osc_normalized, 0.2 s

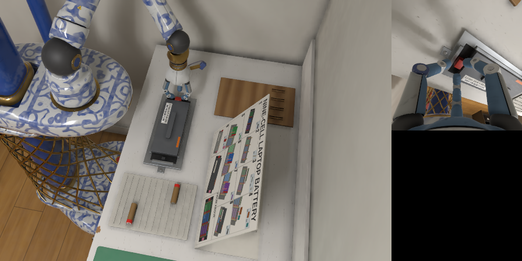R 374 143 52, -1 -3 -100, 2 -100 3, 29, tips 0 -21 147, 20 11 147, -21 12 147. Base. Camera 566 -727 1213, -8 53 -85, 99 17 2

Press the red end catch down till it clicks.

[0.000, -0.007, -0.001, 0.000, 0.000, 0.000, 0.71, 0.000, 0.030, 0.003, -0.024, -0.013, 0.000, 0.017, -0.007, 0.002, 0.000, 0.000, 0.000]
